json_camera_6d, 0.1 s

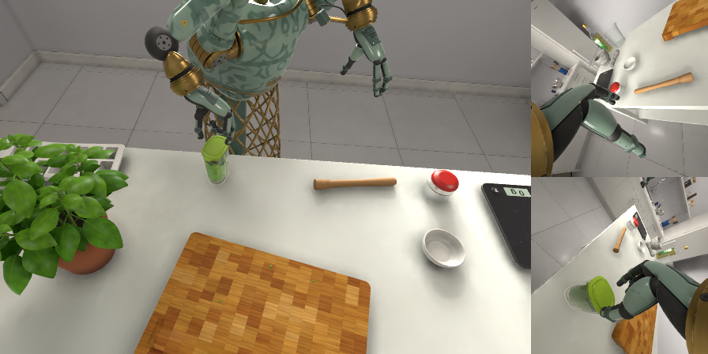R -107 -84 645, -15 76 63, 98 21 -2, 30, tips 13 9 105, 13 68 106, 5 37 62. L 218 -219 700, -6 60 80, -68 -61 41, 81, tips 13 10 103, 18 -89 104, 3 -89 105. Camera 1505, 6 -60 -80
{"right": {"position": [-0.107, -0.084, 0.645], "rotation": [0.147, -0.616, 0.774, 0.978, 0.206, -0.022], "gripper": 0.030, "thumb": [0.013, 0.009, 0.105], "index": [0.013, 0.068, 0.106], "middle": [0.005, 0.037, 0.062]}, "left": {"position": [0.218, -0.219, 0.700], "rotation": [-0.735, 0.516, -0.440, -0.676, -0.612, 0.410], "gripper": 0.081, "thumb": [0.013, 0.010, 0.103], "index": [0.018, -0.089, 0.104], "middle": [0.003, -0.089, 0.105]}}

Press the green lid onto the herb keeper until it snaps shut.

{"right": {"position": [-0.107, -0.081, 0.645], "rotation": [0.107, -0.713, 0.693, 0.990, 0.143, -0.007], "gripper": 0.018, "thumb": [0.013, 0.017, 0.105], "index": [0.013, 0.056, 0.106], "middle": [0.005, 0.037, 0.062]}, "left": {"position": [0.218, -0.218, 0.699], "rotation": [-0.735, 0.517, -0.439, -0.676, -0.613, 0.409], "gripper": 0.081, "thumb": [0.013, 0.010, 0.103], "index": [0.018, -0.089, 0.104], "middle": [0.003, -0.089, 0.105]}}
